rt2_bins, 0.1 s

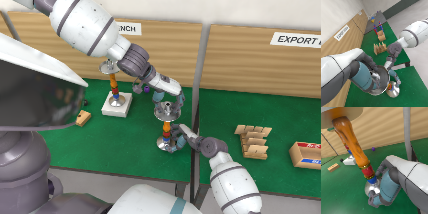R 604 -26 22, -28 72 -64, 93 36 1, 37, tips 22 18 143, 22 97 144, 9 54 93. L 600 -24 250, 0 -1 -100, -54 84 -1, 33, tips 22 -31 154, 33 -84 155, 9 -85 154. Base. Camera 56 -215 865, 64 26 -73, 39 -92 1

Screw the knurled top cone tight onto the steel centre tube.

0 128 128 128 128 128 128 181 128 128 128 128 128 128 128 128 128 128 128 128 128 128 135 183 128 128 128 128 128 128 128 128 128 128 128 128
